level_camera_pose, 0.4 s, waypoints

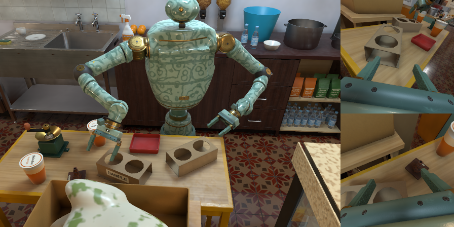R -310 802 854, -37 70 -60, -91 -17 37, 110. L 234 845 1076, -79 36 -50, -53 -1 84, 79. Base. Camera 936, 0 57 82, 100 0 0
R422701463463570440409483537110 L559711519421536450447499584079 B500500500

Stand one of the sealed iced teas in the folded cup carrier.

R390699458446564445423489563110 L560709519421536450446499584092
